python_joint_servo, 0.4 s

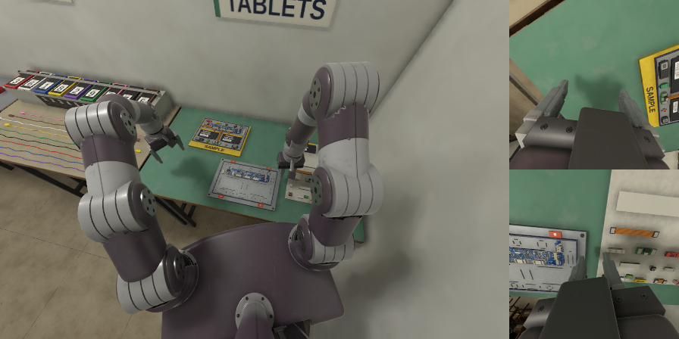R joints 8 19 24 119 1 19 0, 362 -227 57, 0 1 -100, -16 -99 -1, 32. L joints 6 43 12 76 0 49 23, 546 243 87, 1 0 -100, 50 -87 1, 94. Torso joints 679. Base. Camera 10 -14 720, 51 -11 -85, -21 -98 0
right.servo_j([0.133, 0.327, 0.413, 2.075, 0.025, 0.328, 0.001])
right.gripper.move(0.032)
left.servo_j([0.113, 0.744, 0.216, 1.321, 0.007, 0.851, 0.402])
left.gripper.move(0.094)
torso.move(0.679)
base.move(0.000, 0.000, 0.000)

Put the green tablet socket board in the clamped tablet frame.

right.servo_j([0.362, 0.307, 0.429, 2.093, 0.005, 0.310, -1.003])
